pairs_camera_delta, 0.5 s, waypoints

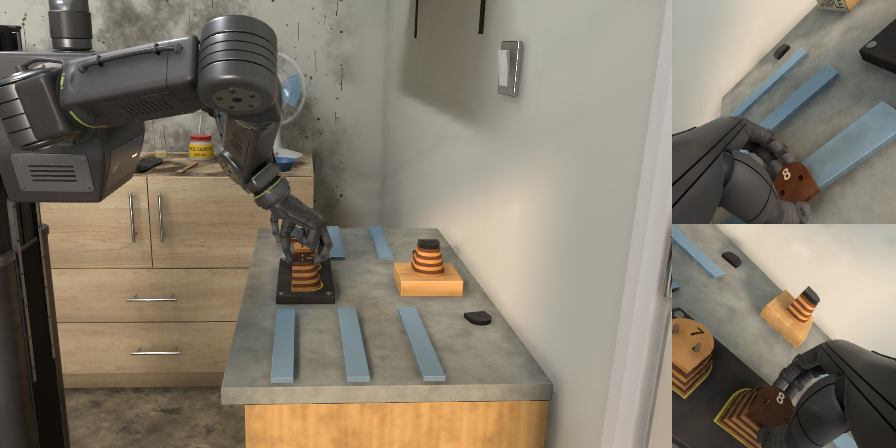R -54 58 1108, -1 96 27, 100 -1 5, 33, tips 12 15 104, 19 60 106, 5 60 105, -9 36 47, -18 35 43. L -101 30 1396, -1 96 27, -99 2 -11, 34, tips 13 -15 104, 20 -61 105, 5 -61 105, -8 -34 54, -18 -33 49. Base. Camera 423, 2 -96 -27

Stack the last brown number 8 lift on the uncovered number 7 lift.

R: position x=+0 y=+1 z=+0 rotation rx=+0.0 ry=+0.5 rz=+0.2 grip=-14 thumb thumb_x=+0 thumb_y=+1 thumb_z=+0 index index_x=+0 index_y=+0 index_z=+1 middle middle_x=+0 middle_y=-1 middle_z=+0 ring ring_x=+1 ring_y=-1 ring_z=+0 little little_x=+1 little_y=-1 little_z=+1 | L: position x=+1 y=-13 z=-5 rotation rx=-0.6 ry=+0.7 rz=+0.2 grip=-15 thumb thumb_x=+1 thumb_y=-12 thumb_z=-2 index index_x=-1 index_y=+7 index_z=-1 middle middle_x=+0 middle_y=+7 middle_z=-2 ring ring_x=+0 ring_y=+0 ring_z=-5 little little_x=+1 little_y=+0 little_z=-5 | base forward=+0 left=+0 turn_left=+0.0
